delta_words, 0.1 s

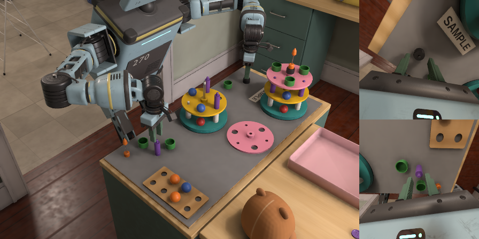R -95 916 993, 0 100 0, -49 0 -87, 32. L 306 962 1468, 0 100 0, -24 0 -97, 46. Base. Camera 1022, -1 65 76, 100 1 0

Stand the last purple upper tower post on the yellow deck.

R right 1 down 10 L right 0
